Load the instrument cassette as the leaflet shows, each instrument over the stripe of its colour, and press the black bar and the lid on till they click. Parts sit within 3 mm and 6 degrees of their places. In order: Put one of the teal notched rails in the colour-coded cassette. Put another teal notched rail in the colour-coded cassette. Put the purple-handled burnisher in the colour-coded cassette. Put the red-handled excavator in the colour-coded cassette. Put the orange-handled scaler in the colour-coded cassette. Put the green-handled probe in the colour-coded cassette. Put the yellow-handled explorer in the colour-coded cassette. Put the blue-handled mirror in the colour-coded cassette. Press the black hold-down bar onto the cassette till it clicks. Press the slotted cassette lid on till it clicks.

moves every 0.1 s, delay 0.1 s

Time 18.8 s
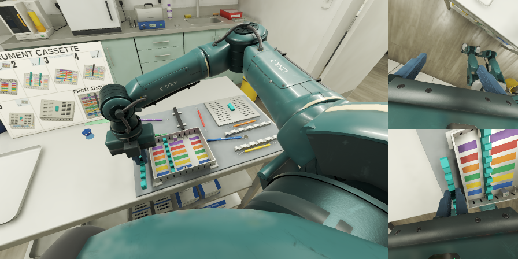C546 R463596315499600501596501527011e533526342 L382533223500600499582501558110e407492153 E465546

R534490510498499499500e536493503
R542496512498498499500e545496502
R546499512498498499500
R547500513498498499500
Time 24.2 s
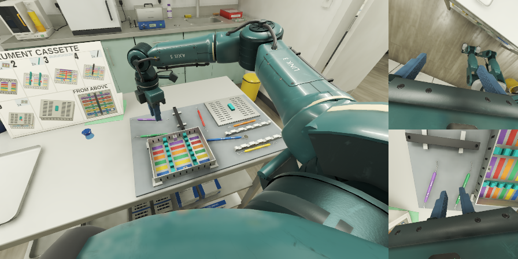C546 R464593362500600500553500415026e535527342 L382533223500600499582501558110e407492153 E465546

R474501522501529500500
R474502521501528501500
R476504520501526501500
R482506515501520500500
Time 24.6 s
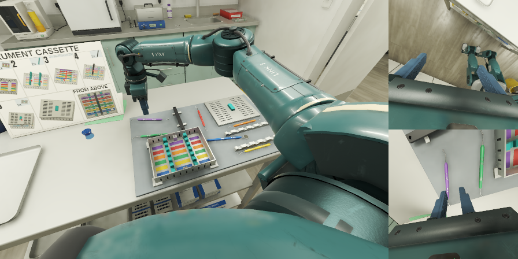C546 R453595371500600500512500401026e520530339 L382533223500600499582501558110e407492153 E465546

R487507510501514500500
R493505506
hold
hold
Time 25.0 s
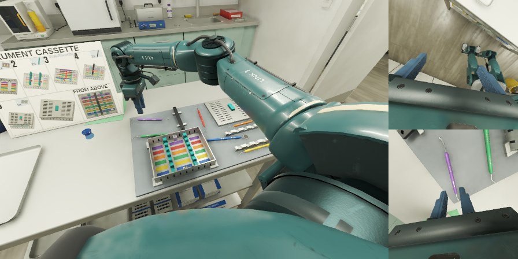C546 R449597374500600501500501400026e514532336 L382533223500600499582501558110e407492153 E465546

R501499500500500500500
hold
R500502500
R501510499
R502518499500501501500
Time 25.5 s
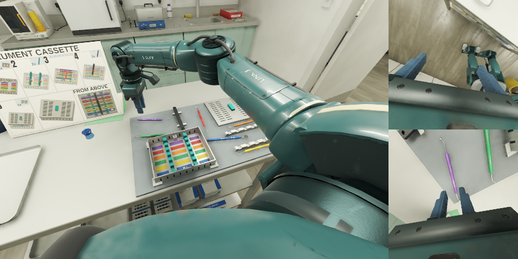C546 R450597374500600501499501400026e514533337 L382533223500600499582501558110e407492153 E465546

R502523499
R501524499
R500519499
R500513500
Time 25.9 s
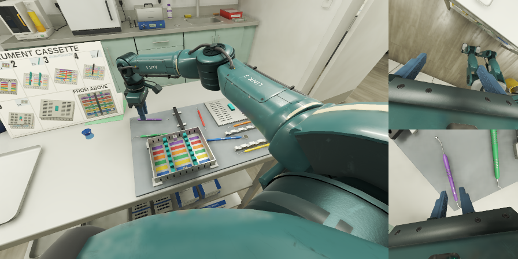C546 R450607373499600501499501400026e515538337 L382533223500600499582501558110e407492153 E465546

R500506501
R500502500
hold
R500500500500500500474
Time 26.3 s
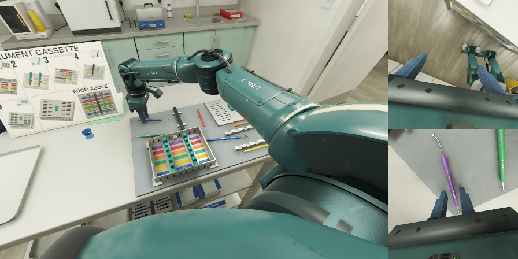C546 R450609373499600501499501400026e514539337 L382533223500600499582501558110e407492153 E465546

hold
hold
hold
hold
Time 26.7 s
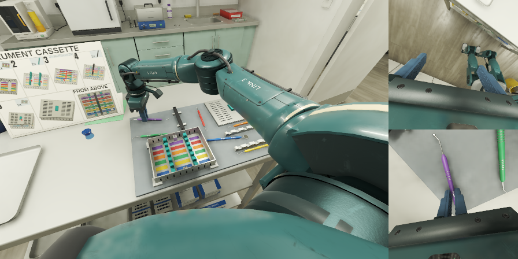C546 R450609374499600501499501400008e514539337 L382533223500600499582501558110e407492153 E465546

hold
R500498500
R500491500
R500482500
R500476500
